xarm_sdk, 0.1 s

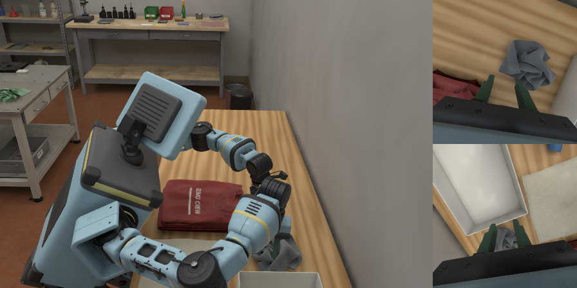R 506 -324 226, -4 -6 -100, -94 34 1, 35. L 598 -53 145, 19 -2 -98, -14 -99 0, 45. Base. Camera 184 -1069 1041, 18 85 -49, 98 -20 2
right.set_servo_cartesian([506.4, -323.6, 226.0, 179.3, -4.1, -110.0])
right.set_gripper_position(269)
left.set_servo_cartesian([597.9, -53.3, 144.8, -179.7, -11.1, -8.2])
left.set_gripper_position(349)
base.move(0.0, 0.0, 0.0)

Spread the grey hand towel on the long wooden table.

right.set_servo_cartesian([516.5, -325.8, 221.5, 179.7, -4.7, -115.8])
left.set_servo_cartesian([604.2, -67.6, 131.7, -180.2, -12.0, -8.1])
base.move(0.0, 0.1, 0.0)
